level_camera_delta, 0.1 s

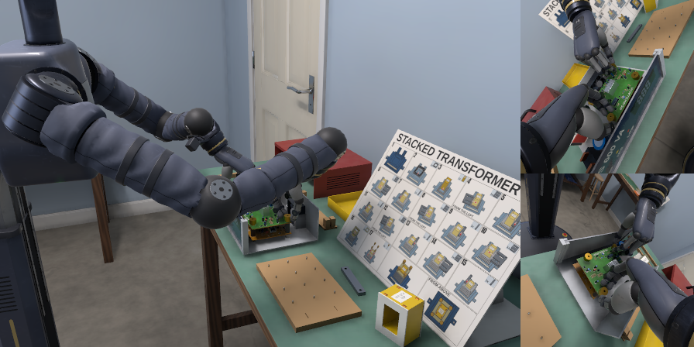R 57 505 1013, 0 100 0, -73 0 68, 17, tips 13 29 124, 24 62 125, 6 61 125, -10 41 60, -22 40 54. L -61 503 1102, 0 100 -1, -98 0 21, 17, tips 15 -30 124, 24 -62 125, 6 -63 125, -10 -41 65, -21 -39 58. Base. Camera 1397, -1 37 93, 100 2 0

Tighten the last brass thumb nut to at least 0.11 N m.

R500501500499497500499t502499500i500499500m500498501r500499507l501499506 L500502500501497500493t500497500i499502500m501502500r500500502l500500501
